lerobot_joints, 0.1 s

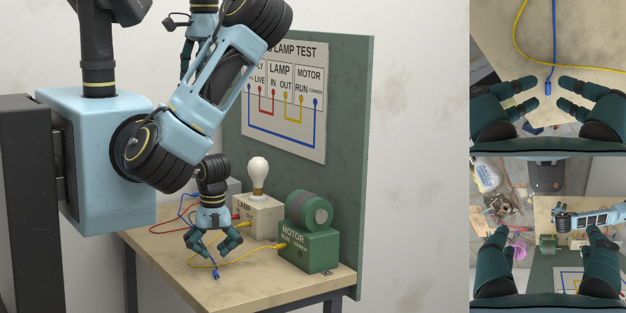R joints 145 14 -90 89 144 -102 -8, 285 15 477, 0 0 -100, 0 100 0, 112, tips 19 -66 131, 19 66 131, -19 66 131, -19 -66 131. L joints 55 37 -82 122 -121 93 64, 334 80 39, 0 0 -100, 95 -31 0, 25, tips 19 20 109, 19 -21 110, -19 -20 109, -19 21 109. Torso joints 751. Base. Camera -307 -1123 635, 49 84 -25, 86 -50 0
{"right_j1.pos": 145.2, "right_j2.pos": 13.7, "right_j3.pos": -89.7, "right_j4.pos": 89.4, "right_j5.pos": 144.4, "right_j6.pos": -101.9, "right_j7.pos": -8.0, "right_grip.pos": 100, "right_thumb_x.pos": 18.6, "right_thumb_y.pos": -65.8, "right_thumb_z.pos": 131.2, "right_index_x.pos": 18.6, "right_index_y.pos": 65.7, "right_index_z.pos": 131.2, "right_middle_x.pos": -18.6, "right_middle_y.pos": 65.7, "right_middle_z.pos": 131.2, "right_ring_x.pos": -18.6, "right_ring_y.pos": -65.7, "right_ring_z.pos": 131.2, "left_j1.pos": 55.1, "left_j2.pos": 36.8, "left_j3.pos": -81.6, "left_j4.pos": 122.2, "left_j5.pos": -120.7, "left_j6.pos": 93.3, "left_j7.pos": 64.1, "left_grip.pos": 22, "left_thumb_x.pos": 18.6, "left_thumb_y.pos": 20.4, "left_thumb_z.pos": 109.2, "left_index_x.pos": 18.6, "left_index_y.pos": -20.6, "left_index_z.pos": 109.5, "left_middle_x.pos": -18.6, "left_middle_y.pos": -20.1, "left_middle_z.pos": 109.3, "left_ring_x.pos": -18.6, "left_ring_y.pos": 20.6, "left_ring_z.pos": 109.3, "t1.pos": 750.6, "forward.pos": 0.0, "left.pos": 0.0, "turn_left.pos": 0.0}

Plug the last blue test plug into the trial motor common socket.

{"right_j1.pos": 145.2, "right_j2.pos": 13.7, "right_j3.pos": -89.7, "right_j4.pos": 89.4, "right_j5.pos": 144.4, "right_j6.pos": -101.9, "right_j7.pos": -8.0, "right_grip.pos": 100, "right_thumb_x.pos": 18.6, "right_thumb_y.pos": -65.8, "right_thumb_z.pos": 131.2, "right_index_x.pos": 18.6, "right_index_y.pos": 65.7, "right_index_z.pos": 131.2, "right_middle_x.pos": -18.6, "right_middle_y.pos": 65.7, "right_middle_z.pos": 131.2, "right_ring_x.pos": -18.6, "right_ring_y.pos": -65.7, "right_ring_z.pos": 131.2, "left_j1.pos": 53.6, "left_j2.pos": 35.8, "left_j3.pos": -83.1, "left_j4.pos": 119.6, "left_j5.pos": -123.0, "left_j6.pos": 91.2, "left_j7.pos": 63.8, "left_grip.pos": 22, "left_thumb_x.pos": 18.6, "left_thumb_y.pos": 20.7, "left_thumb_z.pos": 109.5, "left_index_x.pos": 18.6, "left_index_y.pos": -21.4, "left_index_z.pos": 109.4, "left_middle_x.pos": -18.6, "left_middle_y.pos": -20.7, "left_middle_z.pos": 109.5, "left_ring_x.pos": -18.6, "left_ring_y.pos": 20.8, "left_ring_z.pos": 109.2, "t1.pos": 750.5, "forward.pos": 0.0, "left.pos": 0.0, "turn_left.pos": 0.0}
